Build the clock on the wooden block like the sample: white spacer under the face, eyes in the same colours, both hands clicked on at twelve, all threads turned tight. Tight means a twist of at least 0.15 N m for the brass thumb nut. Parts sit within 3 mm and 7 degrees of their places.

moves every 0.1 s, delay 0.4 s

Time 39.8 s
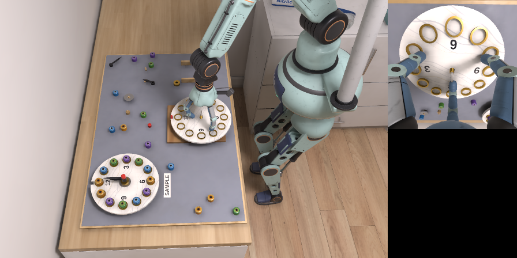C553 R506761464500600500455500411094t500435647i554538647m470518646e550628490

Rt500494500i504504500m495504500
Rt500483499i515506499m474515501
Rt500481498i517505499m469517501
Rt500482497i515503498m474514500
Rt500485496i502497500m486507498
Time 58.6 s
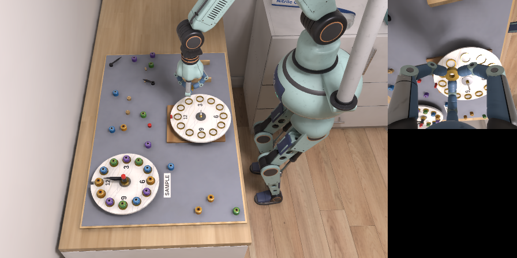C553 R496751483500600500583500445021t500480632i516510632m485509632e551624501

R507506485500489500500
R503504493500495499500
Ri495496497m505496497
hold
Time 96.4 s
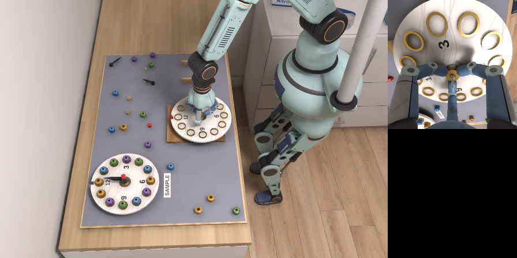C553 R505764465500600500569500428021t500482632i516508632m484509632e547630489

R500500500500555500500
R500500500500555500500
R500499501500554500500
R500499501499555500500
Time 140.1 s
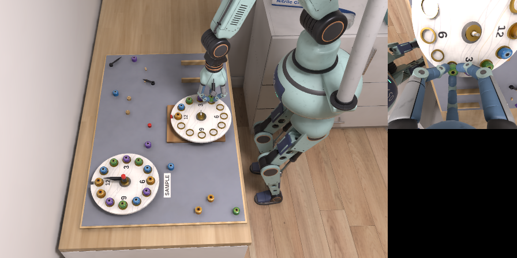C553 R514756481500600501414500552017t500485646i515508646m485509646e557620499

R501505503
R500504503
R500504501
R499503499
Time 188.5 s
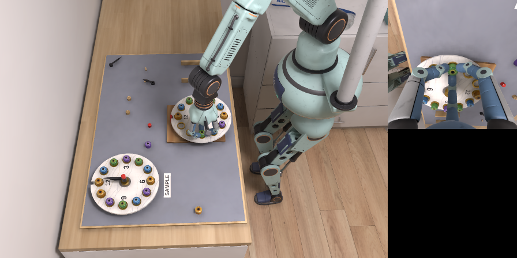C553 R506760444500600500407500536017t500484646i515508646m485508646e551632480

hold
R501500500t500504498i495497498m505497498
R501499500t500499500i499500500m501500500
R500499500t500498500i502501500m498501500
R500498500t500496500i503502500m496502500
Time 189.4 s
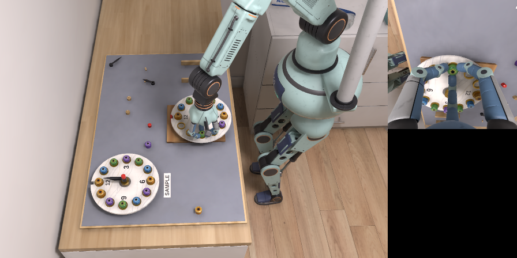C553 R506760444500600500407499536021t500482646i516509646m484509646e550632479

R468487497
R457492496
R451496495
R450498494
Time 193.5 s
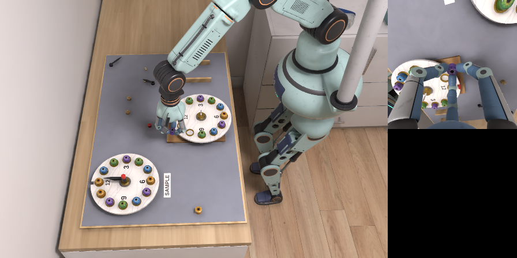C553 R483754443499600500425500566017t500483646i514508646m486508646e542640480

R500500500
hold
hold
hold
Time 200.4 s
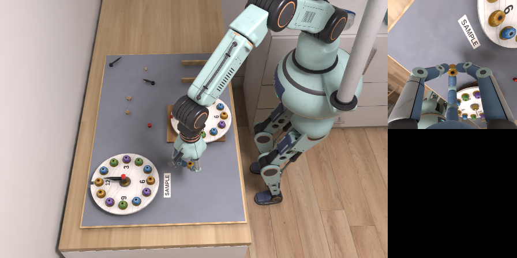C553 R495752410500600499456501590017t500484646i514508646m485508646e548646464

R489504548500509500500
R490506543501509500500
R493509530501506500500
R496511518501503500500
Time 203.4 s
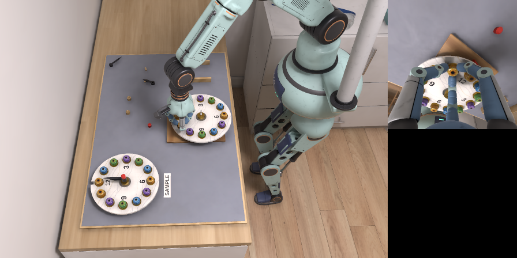C553 R487761453500600500485500599022t500482646i516510646m483510647e541638484

R500490500
R500485500
R500482500
R500482500
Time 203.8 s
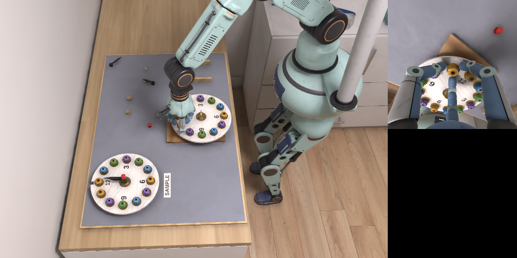C553 R487761453500600500485500599031t500477646i520512647m479512647e541638484

R500484500
R500489500
R500495500
hold
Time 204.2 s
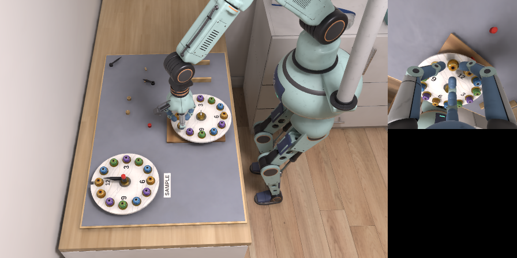C553 R487755453500600500485500599032t500476647i520512647m479512647e544635486

R500500500
hold
hold
hold
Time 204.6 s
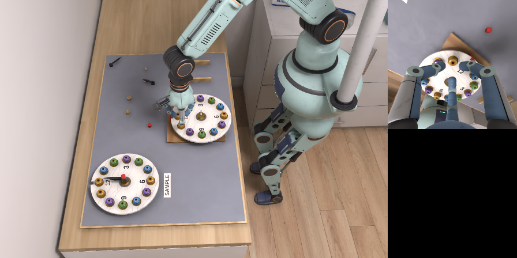C553 R487750453500600500485500599032t500476647i520512647m479512647e546633487

hold
Rt500497501i503501501m498501501
Rt500483504i515508504m486508504
Rt500463505i533519505m468519505
Rt500453500i543525500m457525500
Rt500460496i537522496m463521496
Rt500476494
Rm490506496
hold
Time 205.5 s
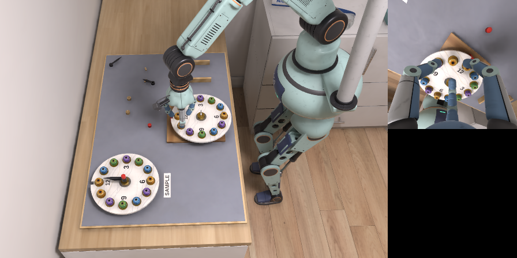C553 R487750453500600500485500599063t500459651i534519651m466520651e546633487

Rt500499500
Rt500502501i499499500m501499500
R497500505500502500500t500515500i490494499m510494500
R494500513500506500500t500513500m510494500
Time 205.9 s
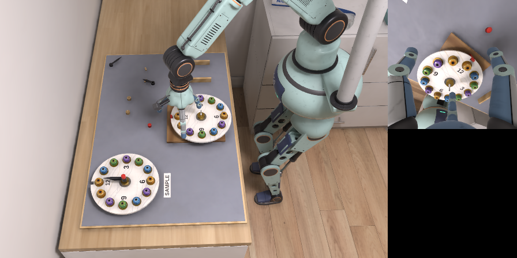C553 R487750453500600500485500599142t500419647i570541647m430540648e546633487

R488500524500512500500t500510499i492495499m509495499
R482500535500517500500t500505499i491495499m509495499
R478500543500521500500t500504500i490494500m510494500
R477500545500523500500t500505500i489494500m510494500
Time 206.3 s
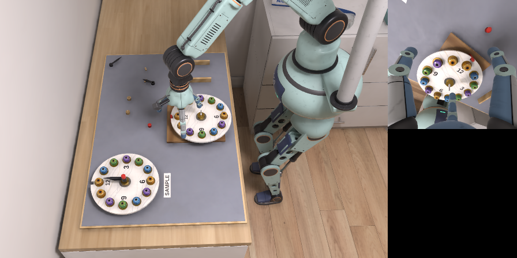C553 R487750454500600500486500599140t500423647i568539648m432539647e545633487

R477500547500524500500t500506500i489494500m511494500
R477500547501523500500t500507500i489494500m510494500
R476500547501523501500t500508500i490494500m510494500
R476501547501524501500t500508500i490494496m510494496
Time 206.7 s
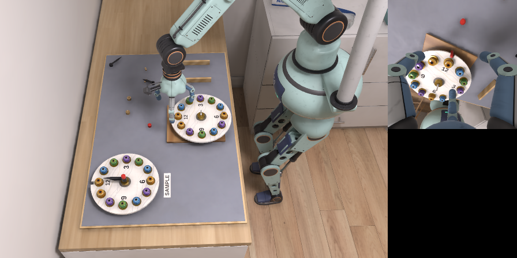C553 R480750468500600500510500600112t500435647i555532646m445532646e542633494

R476503547500524500500t500509500i490494492m510494492
R477507545500523500500t500509500i488493487m511494488
R480517541500520500500t500510499i490494490m511494490
R484526533501516500500t500512493i490494494m510494494
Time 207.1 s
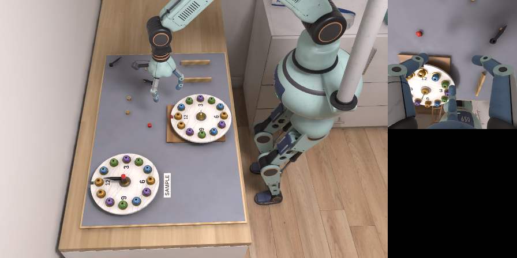C553 R469750488500600500544500590088t500442647i542525646m457525647e538635503

R489527521501510501500t500512489i491495498m509494497
R495522509501505501500t500512488i495497499m506497499
R499513502t500511492i495497499m505497499
Rt500508496i496498500m504498500
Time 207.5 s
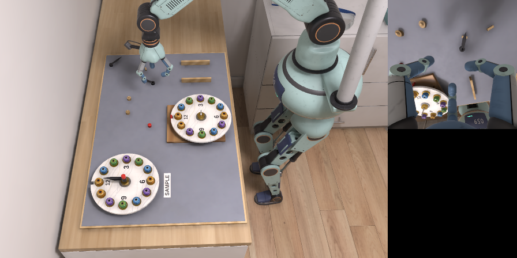C553 R460754508500600499572500569059t500454646i528516635m471517635e531642512

Rt500506499m503498500
Rt500505500
Rt500505500
Rt500503499i499499499m501499499
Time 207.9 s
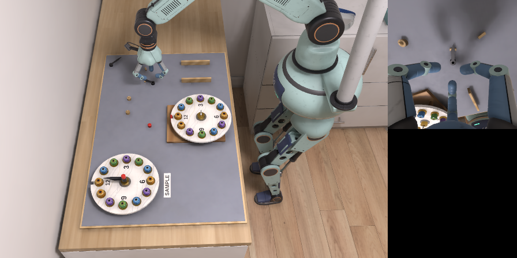C553 R457763514500600500579500561036t500469634i521512633m480512633e526649515

Rt500503499i496497498m504498498
Rt500500499i500499500m501500500
Rt500502500i498498499m503499499
R500504500t500501501i502501501m498501501
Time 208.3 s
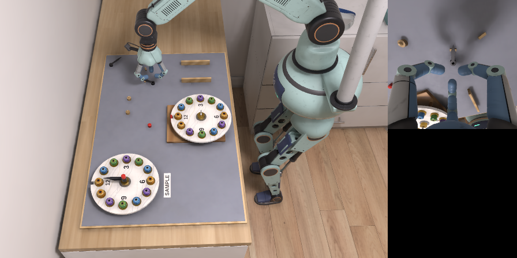C553 R457763514500600500579500562027t500477633i517510633m482510633e526649514

R500510500
R500517500
R500522501
R500521501
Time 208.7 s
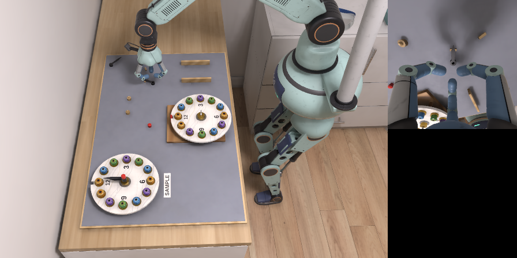C553 R457763514500600500579500562022t500479632i516509632m485509632e526649514

R501516500
R500509500
R500504500
hold
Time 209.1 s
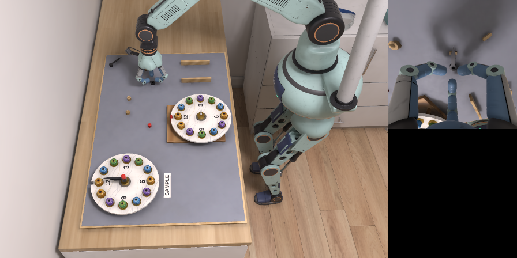C553 R457770514500600500579500562024t500480633i517509633m483510632e524653514

hold
hold
Rt500506500i496498500m504498500
hold
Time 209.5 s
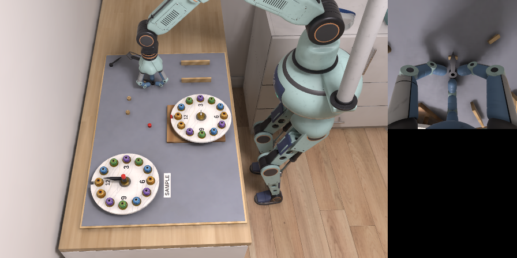C553 R457775514500600500579500562024t500480633i517509633m483510633e523656514

Ri495498500m504498500
Rt500504500i495498500m504497500
Rt500504500i496498500m504497500
Rt500502500i500499500m502499500
Rt500504496i493496494m507496494
Rt500511491i484490486m516491486
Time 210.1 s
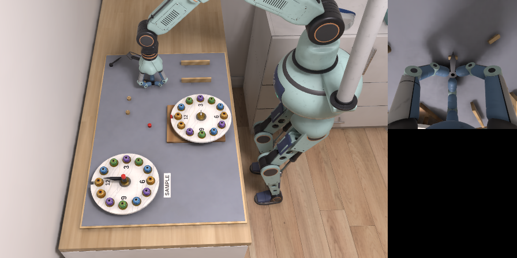C553 R457775514500600500579500562015t500485633i514508633m486508633e523655514

Rt500516486i478487478m522487478
Rt500515487i478488480m521489481
R501500500t500516488m521488481
R500498500t500516487i478487479m521488480
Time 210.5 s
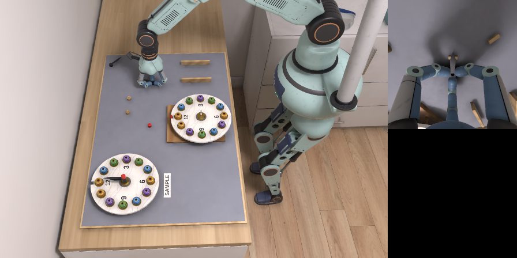C553 R457775514500600500579500562011t500487633i512507633m488507633e523655514

R500493500t500517486i478486478
R500486500t500517485i477485477m521486479
R502478498
R505468495500499500500
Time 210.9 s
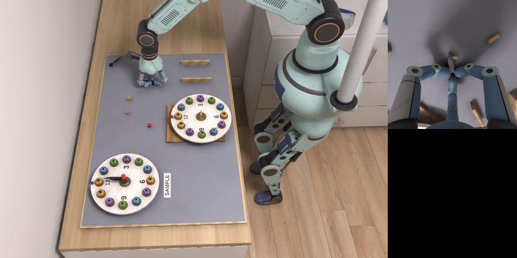C553 R457774514500600500579500562010t500487632i511507632m489507632e523655515

R510462489500497500500
R517463481500495500500
R524469474500494499500
R530480468500493499500
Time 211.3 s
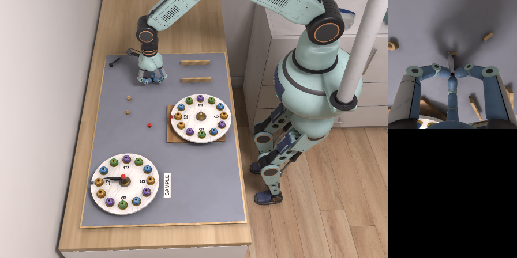C553 R457769514500600500579500562010t500487633i511508632m489507632e525651514

R532490465500492500500
R533496464500491500500
R534498463500491499500
R534500463499491499500i478484478
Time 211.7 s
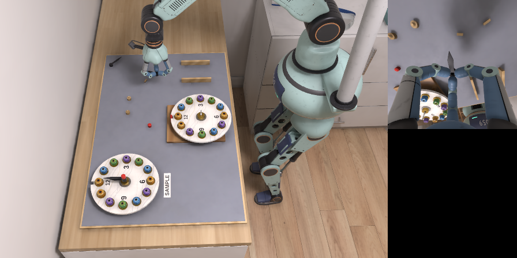C553 R464753506499600500574500567010t500487633i511508632m489507632e534638511

R533500463499491499500
R534500463500491499500
R534501464500491500500
R531503466500492500500
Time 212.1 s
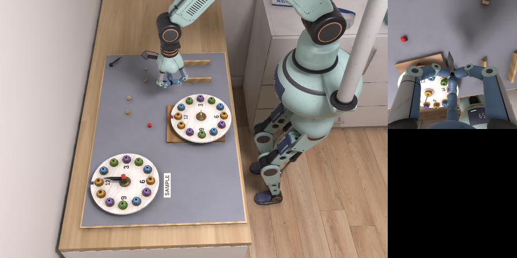C553 R479750490499600501565500576010t500487633i511508632m489507632e543630504

R527504471499493499500
R520506479499495499500
R512505487500497500500
R505503494
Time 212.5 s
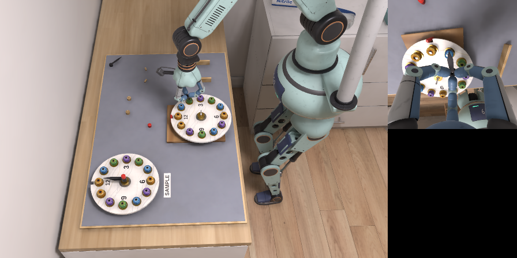C553 R494751474499600501554500584010t500487633i511507632m489507632e550625497

hold
hold
hold
hold
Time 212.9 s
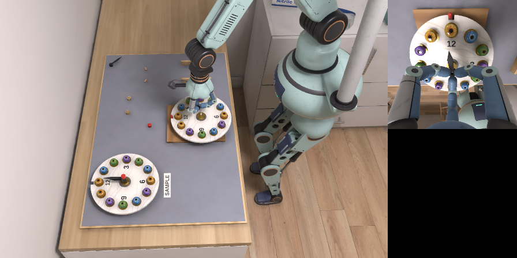C553 R503753464499600501547500588010t500487633i511507632m489507632e553625492

R501502501500503500500t500518484i479484478
R503503501500506500500
R503503501500508500500
R503503501500507500500
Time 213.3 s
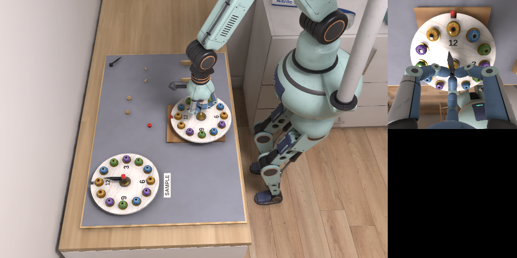C553 R503753464499600500547500588010t500487633i511507632m489507632e553625492

R503504501500504500500
R503504500
R502508500
R500510500
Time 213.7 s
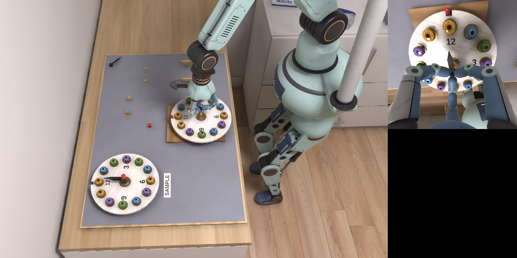C553 R504754464499600500554500584010t500487633i511507632m490507632e553625492

R500511500
R500510500
R500506500
hold
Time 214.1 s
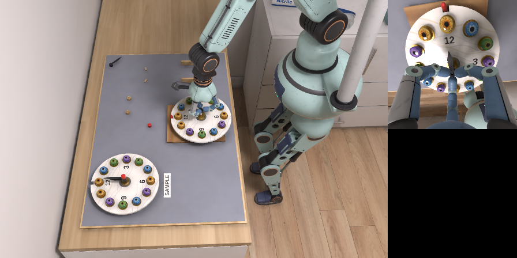C553 R505757465499600501556500583010t500487633i511507632m490507632e552625491

Ri480483478m520486479
hold
hold
R500503500500501500500
